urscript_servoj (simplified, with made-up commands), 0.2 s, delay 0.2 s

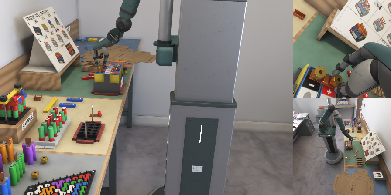R joints -74 35 125 -18 -1, 184 479 955, 1 0 -100, 27 96 1, 2, tips 6 33 125, 26 56 126, 7 45 69. Torso joints 746. Base. Camera -1415 192 1431, 93 3 -37, 5 -100 4
servoj([-1.2886, 0.6168, 2.1874, -0.3153, -0.0135])
rq_move(248)
set_thumb([0.006, 0.033, 0.125])
set_index([0.026, 0.056, 0.126])
set_middle([0.007, 0.045, 0.069])
set_torso([0.746])
set_base([0.000, 0.000, 0.0000])

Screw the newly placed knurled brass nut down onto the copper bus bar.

servoj([-1.2883, 0.6185, 2.1867, -0.3160, -0.0137])
rq_move(255)
set_thumb([0.018, 0.042, 0.121])
set_index([0.018, 0.048, 0.122])
